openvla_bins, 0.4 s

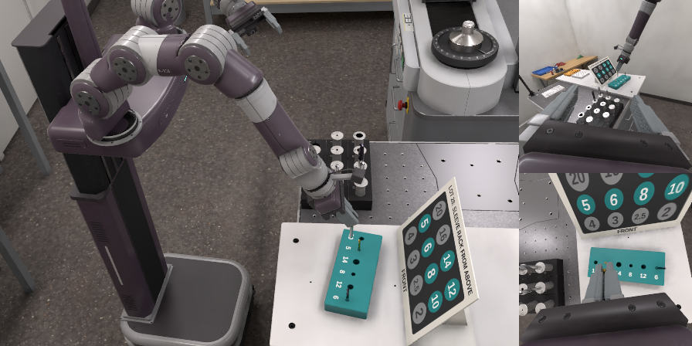R 204 102 1270, 56 59 58, -4 72 -69, 7. L 7 -367 1545, 48 68 -56, -82 57 -2, 94. Camera 1124, -8 -71 -70

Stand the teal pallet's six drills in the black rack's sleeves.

128 64 164 139 97 103 0 128 128 128 128 128 128 255
